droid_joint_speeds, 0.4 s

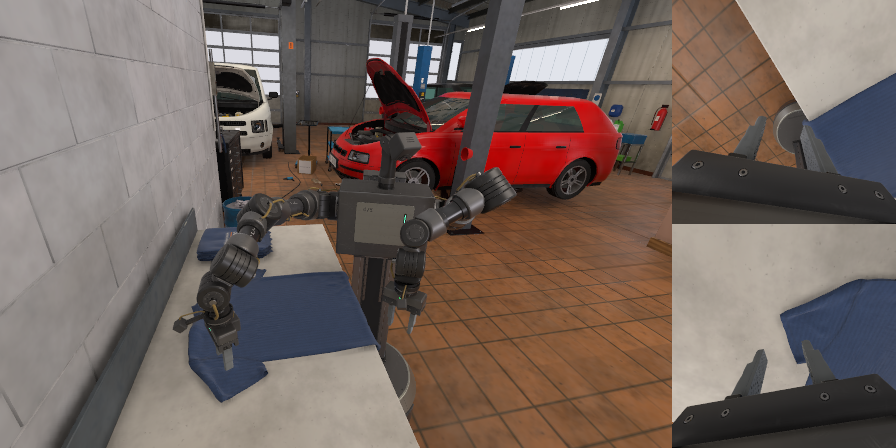R joints 107 22 -134 43 -75 38 -24, 667 -410 154, 0 0 -100, -73 -69 0, 49. L joints 124 2 -125 101 -52 28 -19, 500 51 175, 0 0 -100, -46 -89 0, 49. Torso joints 701. Base. Camera 1236 -92 805, -91 -7 -40, -10 99 4

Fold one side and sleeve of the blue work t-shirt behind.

[-0.07, 0.08, 0.12, -0.01, -0.04, -0.12, 0.27, 0.55, -0.05, -0.16, 0.03, 0.10, 0.09, -0.12, -0.34, 0.55, 0.001, 0.000, 0.000, 0.000]
